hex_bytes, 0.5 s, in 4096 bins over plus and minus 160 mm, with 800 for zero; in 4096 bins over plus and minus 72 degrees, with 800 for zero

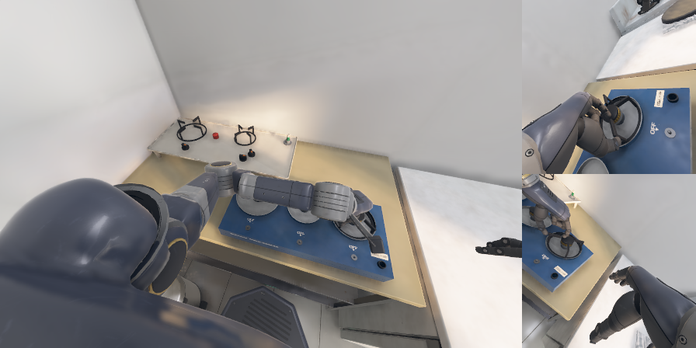R 465 385 54, 0 100 0, 14 0 99, 96, tips 15 -12 123, 21 106 124, 4 106 125, -13 107 122, -28 104 102. L 265 486 232, 12 99 6, -87 13 -48, 27, tips 15 -18 124, 15 -75 125, 6 -45 62, -10 -42 56, -22 -42 50. Base. Head 28 50. Camera 610, 0 77 64, 100 0 0

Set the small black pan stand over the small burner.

7FF8008008008008000008008008008008008008008008008008008008008008004D18746577FF7FD7E8BD780080080080080C80080081688380481784B80181A845800800800800800
